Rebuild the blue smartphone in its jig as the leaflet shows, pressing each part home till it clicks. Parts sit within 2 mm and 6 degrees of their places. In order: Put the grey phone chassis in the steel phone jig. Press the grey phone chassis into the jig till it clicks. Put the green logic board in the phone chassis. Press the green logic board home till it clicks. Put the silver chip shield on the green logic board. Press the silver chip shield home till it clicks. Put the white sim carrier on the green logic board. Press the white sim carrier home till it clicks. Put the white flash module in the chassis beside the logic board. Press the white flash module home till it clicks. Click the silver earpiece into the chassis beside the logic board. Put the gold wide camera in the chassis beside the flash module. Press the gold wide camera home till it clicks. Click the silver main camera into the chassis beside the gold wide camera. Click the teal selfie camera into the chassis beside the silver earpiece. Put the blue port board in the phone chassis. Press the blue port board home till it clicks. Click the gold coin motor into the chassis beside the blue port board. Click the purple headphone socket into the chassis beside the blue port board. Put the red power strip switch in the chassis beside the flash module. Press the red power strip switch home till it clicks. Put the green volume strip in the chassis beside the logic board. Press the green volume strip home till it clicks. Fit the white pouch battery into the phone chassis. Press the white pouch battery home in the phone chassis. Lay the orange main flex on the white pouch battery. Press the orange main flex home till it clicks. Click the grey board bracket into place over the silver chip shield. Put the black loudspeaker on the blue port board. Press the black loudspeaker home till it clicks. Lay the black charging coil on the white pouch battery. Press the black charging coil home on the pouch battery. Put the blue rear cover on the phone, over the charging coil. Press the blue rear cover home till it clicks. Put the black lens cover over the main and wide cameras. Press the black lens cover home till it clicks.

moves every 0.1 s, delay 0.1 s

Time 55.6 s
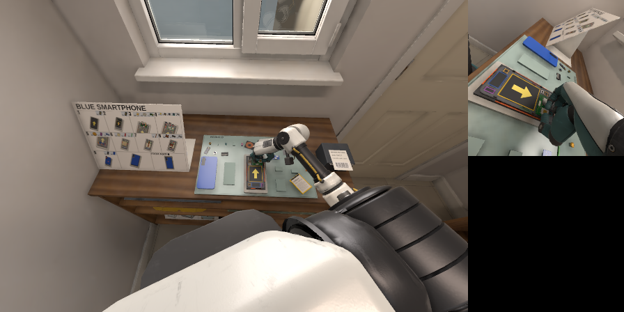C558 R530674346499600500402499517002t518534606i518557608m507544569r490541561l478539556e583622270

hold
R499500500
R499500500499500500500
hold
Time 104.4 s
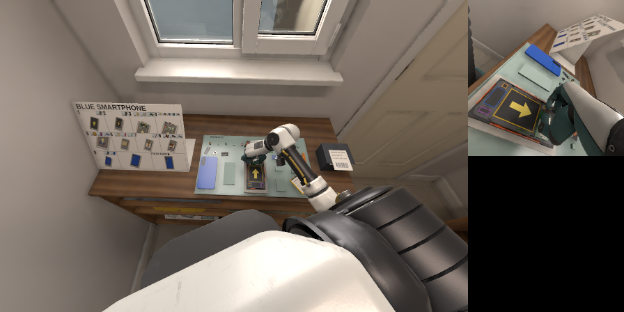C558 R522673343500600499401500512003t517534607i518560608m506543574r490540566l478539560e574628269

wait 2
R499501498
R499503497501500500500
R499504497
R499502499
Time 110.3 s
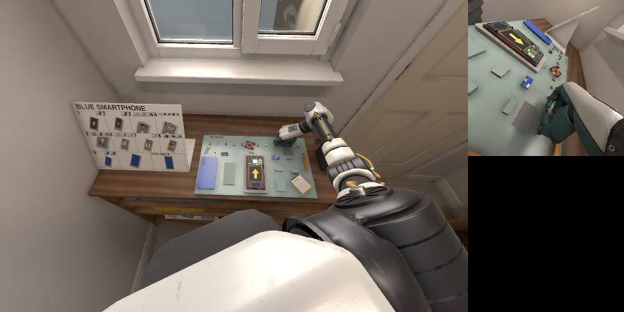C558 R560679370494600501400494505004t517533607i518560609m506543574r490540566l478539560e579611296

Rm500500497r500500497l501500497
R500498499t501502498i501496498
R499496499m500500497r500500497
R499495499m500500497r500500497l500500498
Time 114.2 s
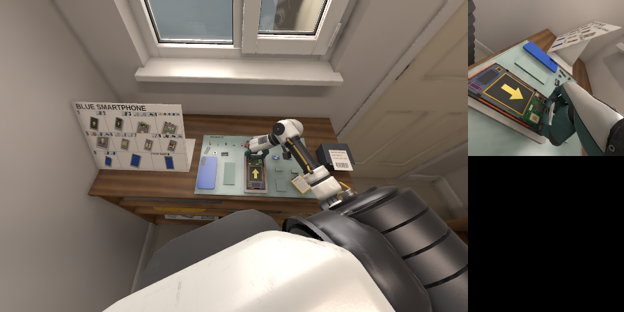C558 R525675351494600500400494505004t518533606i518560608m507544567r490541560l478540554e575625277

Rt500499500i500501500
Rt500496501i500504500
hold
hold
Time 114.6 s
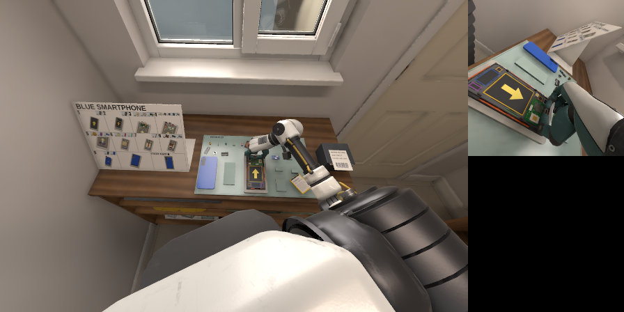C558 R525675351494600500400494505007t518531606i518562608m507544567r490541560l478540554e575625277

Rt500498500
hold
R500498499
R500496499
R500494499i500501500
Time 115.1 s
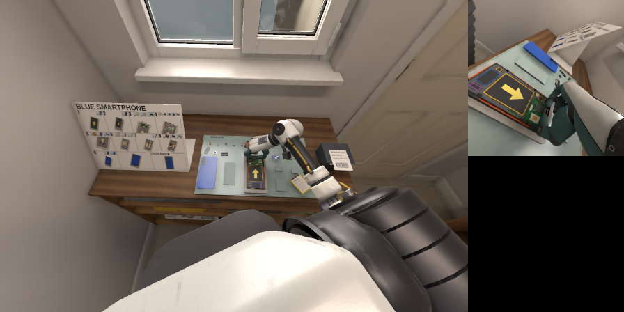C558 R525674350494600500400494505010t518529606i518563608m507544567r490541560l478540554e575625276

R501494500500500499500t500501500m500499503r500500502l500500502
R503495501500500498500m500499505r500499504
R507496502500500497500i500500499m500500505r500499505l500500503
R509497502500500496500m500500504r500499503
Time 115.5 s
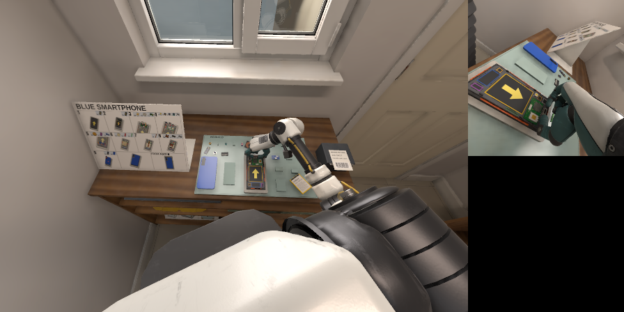C558 R526673351496600500400496505009t518530606i518564608m507543572r490540564l478540557e576624277

R508498501500500496500r500500502
R505499500l500500501
hold
hold
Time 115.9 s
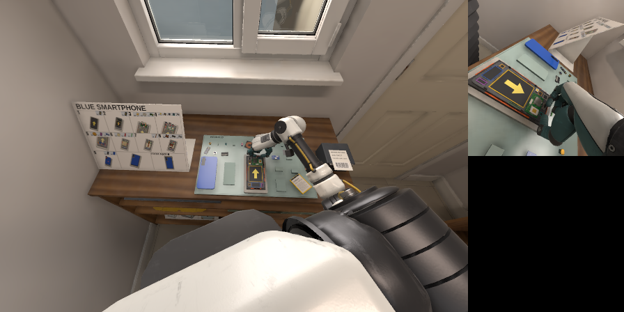C558 R529673351499600500400499505008t518530606i518564607m507543574r490540566l478540559e577623277

Rl501499501
hold
hold
hold
R499498500
R499499500
hold
R499499500
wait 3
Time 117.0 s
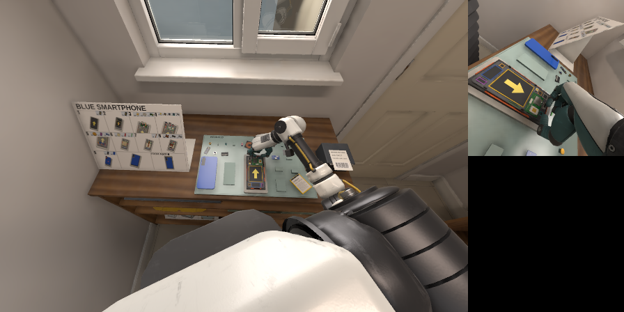C558 R529673352500600500400500505008t518530606i518564607m507543574r490540566l479539559e576624278

R500499497500500499500
R500500496
R500502496
R500502498
R500503499
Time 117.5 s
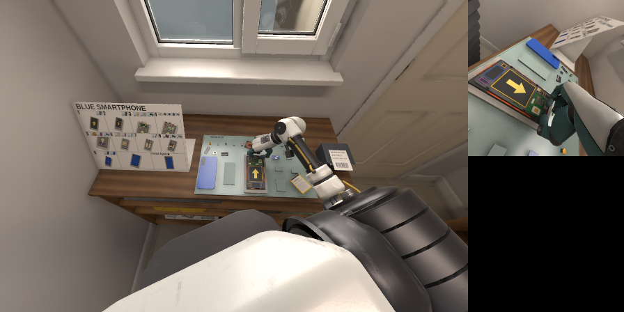C558 R529674351500600500400500505008t518530606i518564607m507543574r490540566l479539559e577624277

hold
R499502499
Ri499500501
hold
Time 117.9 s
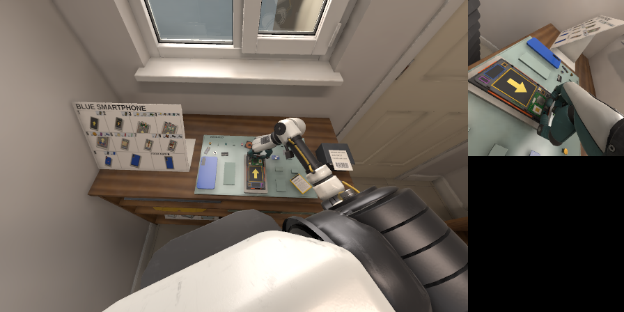C558 R529674351500600500400500505008t518530606i518563607m507543574r490540566l479539559e576624277

hold
R495495502t500502500i500500501
R488491505t500505498i500497499m500500498r500500498l500500499
R472490512500501499500t500508497i501493497m500500497r500500497l500500497
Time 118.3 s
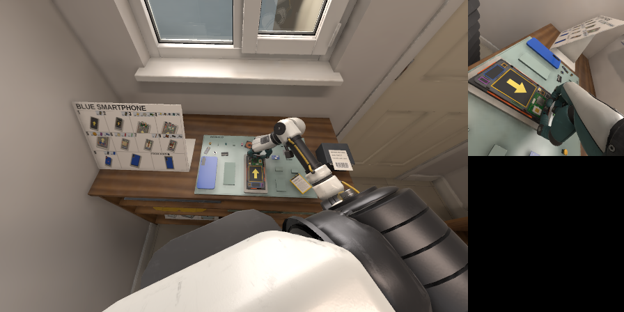C558 R528673351500600500400500505006t518532606i518563607m507543573r490540565l479539559e575625278

R458493517t500499500i500500501m500500501r500500501l500500501
R447496521r500500502
R443497523500501499500i499504502r500500502l500500502
R442498523t500498501i500501500
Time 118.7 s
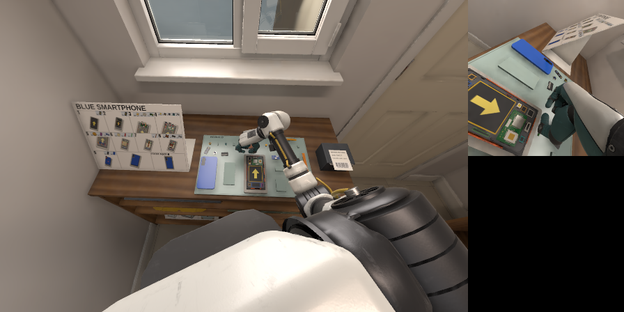C558 R510672359501600500400501506006t518532606i518563608m507543574r490540566l479539560e553629284

R442498523500502499500
R442499523
R443499523
R445499522501501500500
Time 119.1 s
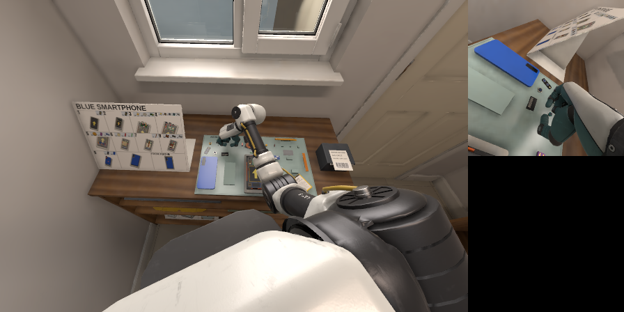C558 R489672368502600499400502507007t518531606i518563608m507543574r490540566l478539559e530625293

R448501521
R459506516501501500500
R471510511
R485509505501501500500
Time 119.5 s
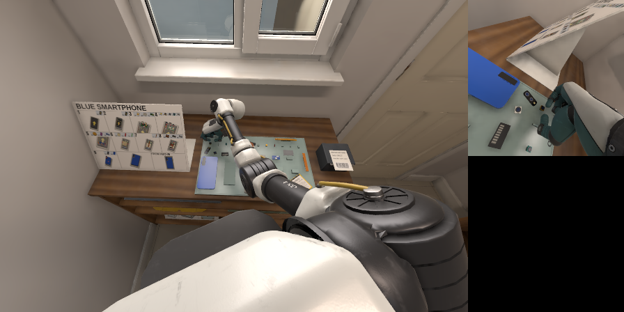C558 R473675374502600499400502508007t518531606i518563608m507543574r490540566l478539559e517617300

R494505502
hold
hold
hold
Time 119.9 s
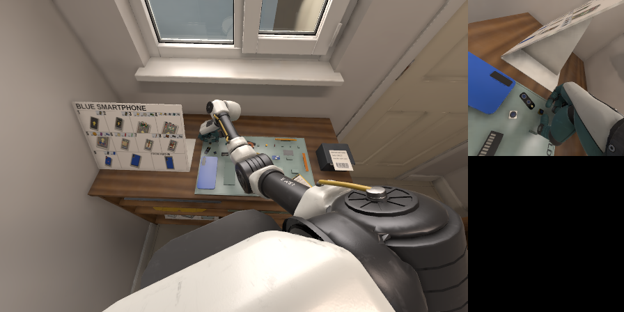C558 R471676375502600499400502509007t518531606i518563608m507543574r490540566l478539559e515616301

R500500496
R500502494
R500504494
R500504496
R500502498
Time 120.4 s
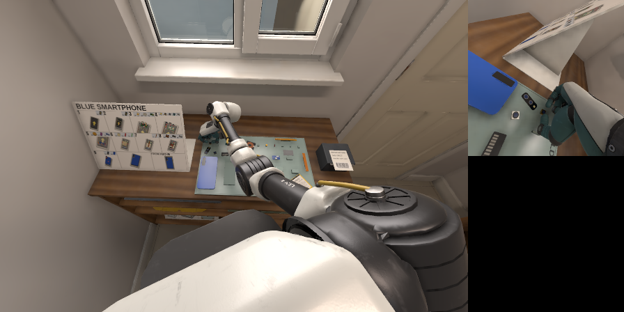C558 R471678374502600500400502509007t518531606i518563608m507543574r490540566l478539559e516617300

hold
R500499499
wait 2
Rt500505500i501495500
hold
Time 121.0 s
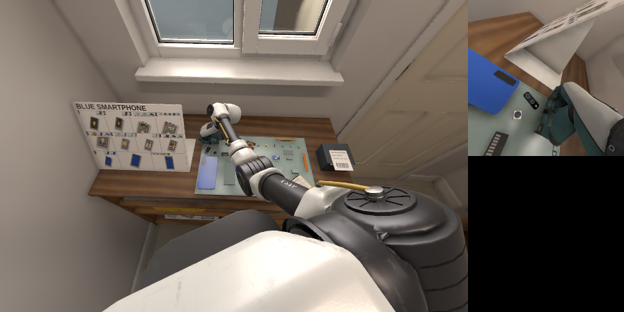C558 R471679374502600499400502509007t518531606i518562608m507543574r490540566l478539559e516617300

Ri500495500
Ri500495500
Rt500498500i500499500
Rt500499499i500498499m500500499r500500499l500500499
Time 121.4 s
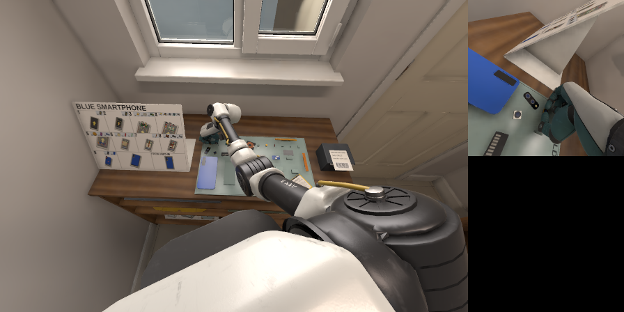C558 R471679374502600500400502509000t518535607i518557608m507543574r490540566l478539559e516617300

Rt500500498i500498498m500500497r500500497l500500497
Rt500502499i500497499
R499497499m500500497r500500497
R499495499m500500497r500501497l501501498
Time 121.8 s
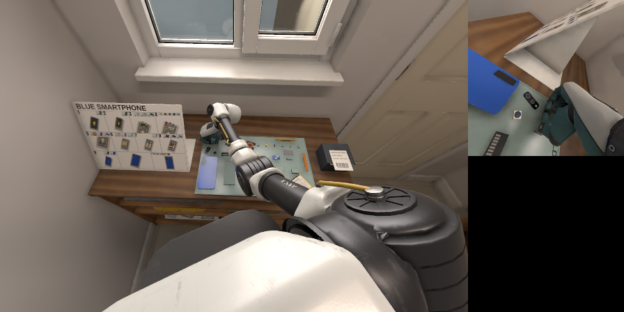C558 R471679374502600499400502509001t518534606i519556608m507543572r490540563l478539557e516617300

R499493499t500503499m500500497l501501498
R500491498i500497499m500500497
R500491498r500501499l500500499
hold
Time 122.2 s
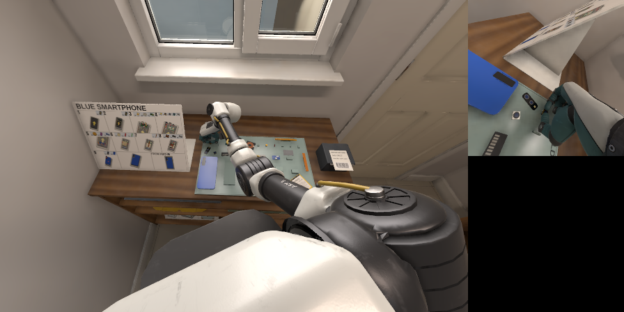C558 R471677374502600500400502509001t517534606i519556608m507543568r490541561l479540555e516617299

hold
hold
R503491497
R508485494
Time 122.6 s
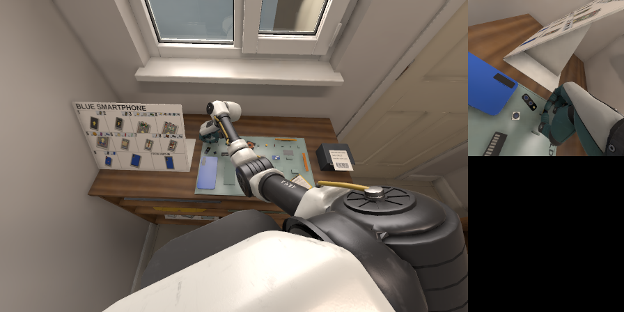C558 R472675373502600499400502509000t517534606i518556608m507543567r490541560l479540554e516618299

R520482487
R531486480
R541491474
R545496472500501500500
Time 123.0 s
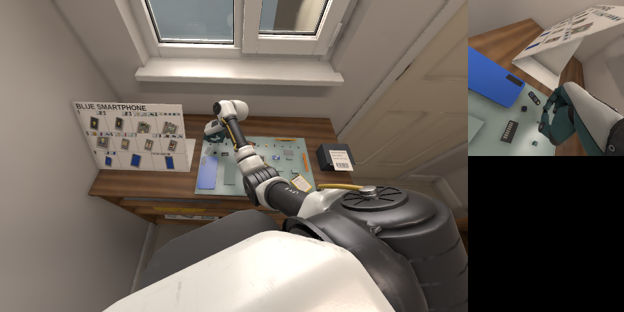C558 R482670368502600500400502509000t517534606i518556608m507543567r490541560l479540554e525625292

R547499471
R547499471
R546499472
R545500472500501500500
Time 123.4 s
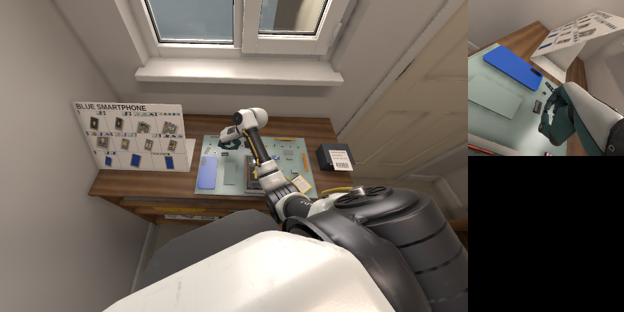C558 R499670357501600501401501510000t517534606i518556608m507543567r490541560l479540554e542632282

R544501473
R541501474
R534503478499501500500
R524506484
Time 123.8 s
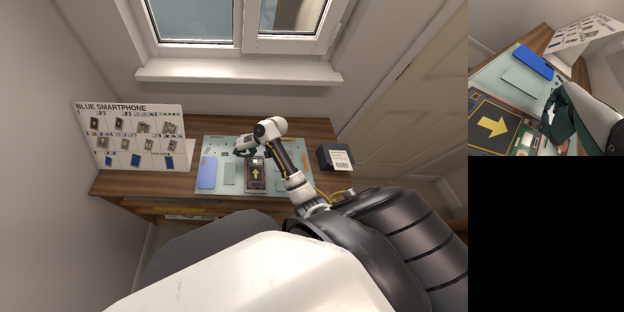C558 R515671348501600501401501511000t517534606i518556608m507543567r490541560l479540554e563631273

R513506491
R504504497
hold
R499500500
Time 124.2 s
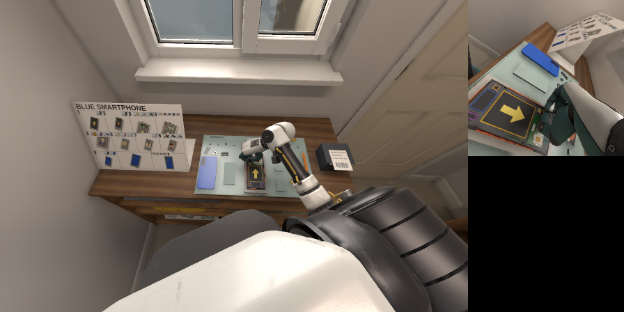C558 R518673346501600500401501512000t517534606i518556608m507543567r490541560l479540554e567630271

hold
hold
R500500499
R499501499
R499502499
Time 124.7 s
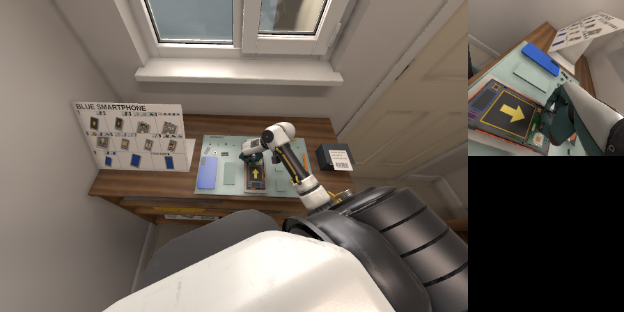C558 R518674346501600500401501512000t517534606i518556608m507543567r490541560l479540554e567630271

hold
R500501500
hold
hold
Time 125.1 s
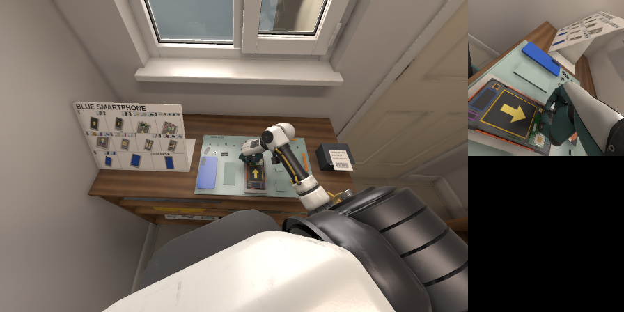C558 R518674346501600500401501512000t517534606i518556608m507543567r490541560l479540554e567630271

hold
Rt500502500i500498499
Rt500499500i500499500
Rt500498500i500502500
Rt500496500i499504500
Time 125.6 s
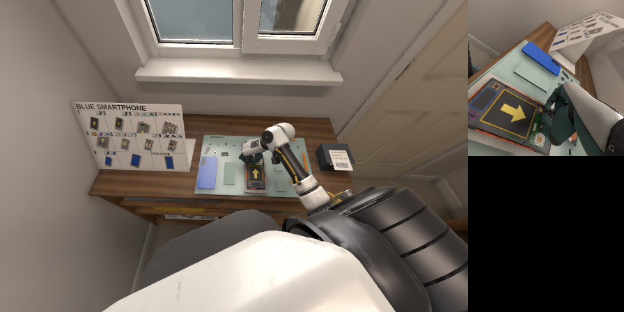C558 R518674346501600500401501512001t517534606i518556609m507543567r490541560l479540554e567630271

R499499499t500497500
Rt500499500
Rt500501500i500502500
hold
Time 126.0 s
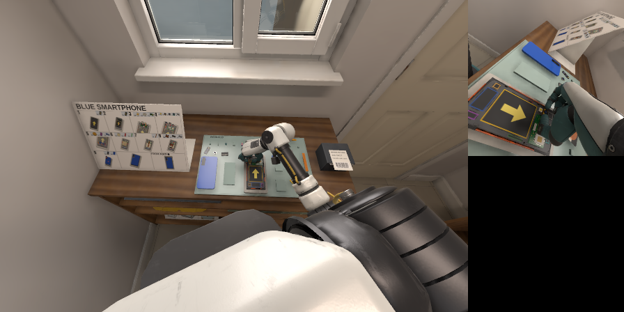C558 R518674346501600500401501512005t517532606i518560608m507543567r490541560l479540554e567630271

hold
R501498499
R501497499
R501494500i499502500m500500501r500500501l500500501
R502493500500501499500i500501500m500500504r500500502l500500502
R506493501500501498500m500500505r500500503l500500503
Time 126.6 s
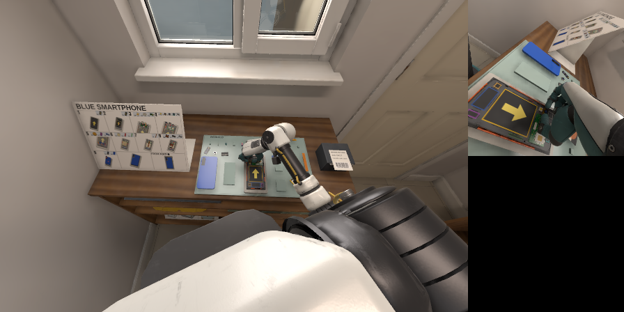C558 R519673346501600500401501512005t517532606i518561608m507543568r490541561l478540555e568630271

R508495500499500497500m500500505l500500502
R508497501499500497500r500500502l500500502
R505498501500500498500r500500502
R502499500
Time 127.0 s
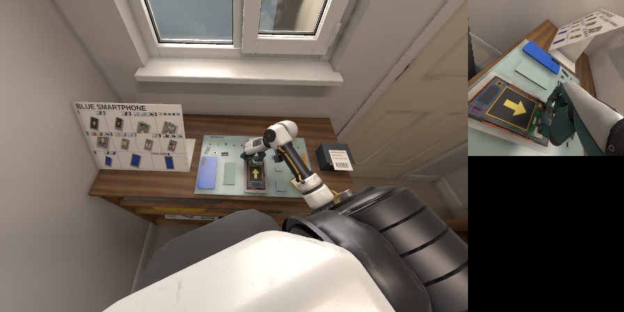C558 R522672346505600499401505513005t517532606i518562608m507543573r490541564l478540558e570629272

Rr500499501l500499501
Rr500499501
Rm499500501l501499501
hold
R499501499
R499502498
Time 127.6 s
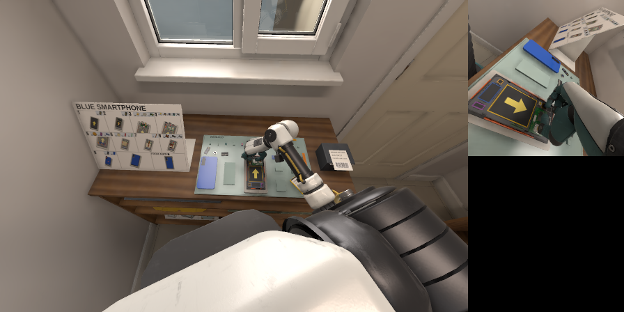C558 R522672346505600500401505513005t517532606i518562608m506543574r490540566l479539559e570629272

R499503498499498499500
R499501499499497499500
R499500500500496500500
R499501500500497500500
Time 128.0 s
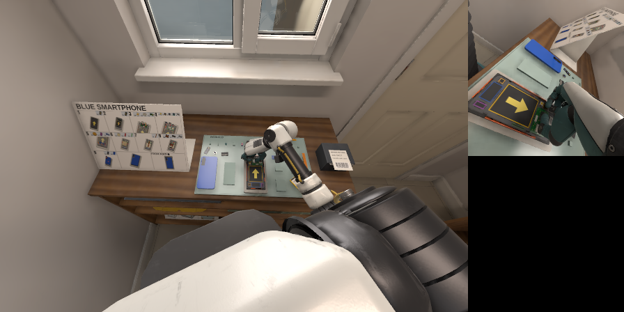C558 R522673346506600499401506510005t517532606i518561608m506543574r490540566l479539559e569629272

R499502499
R500502499i499500500
R500502499
hold
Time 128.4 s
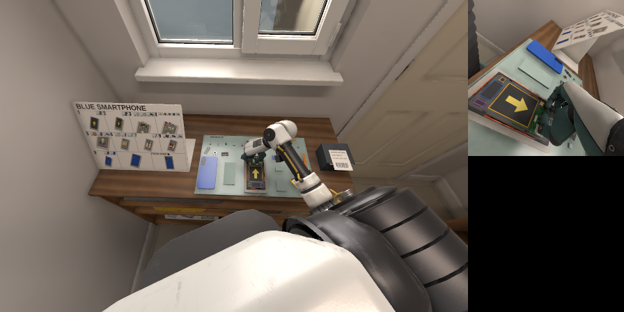C558 R522674346505600499400505508005t517532606i518561607m506543574r490540566l479539559e569629273

hold
R496496501500499500500t500497500i499504501
R489492503500497500500i499505501
R473491509500493500500t500498500i499505501
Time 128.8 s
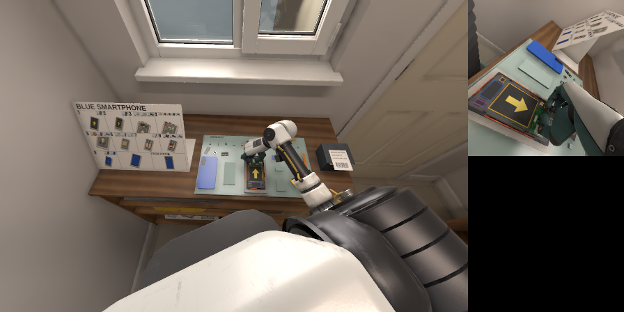C558 R521673346505600499400505506008t517530606i518564608m506543574r490540566l479539559e567629273

R459494514500489500500i500501500
R447496519500487501500i500499500
R444498520500486501500
R443498520500485501500
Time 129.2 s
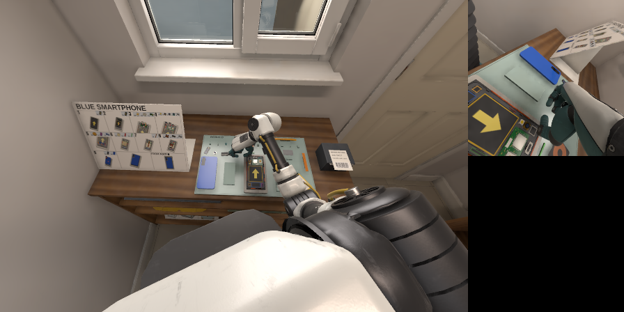C558 R504672353504600500400504491009t517530606i518565608m506543574r490540566l479539559e545631282

R443499519500485501500
R446501518500486501500
R450504517500487501500
R462510512501490501500
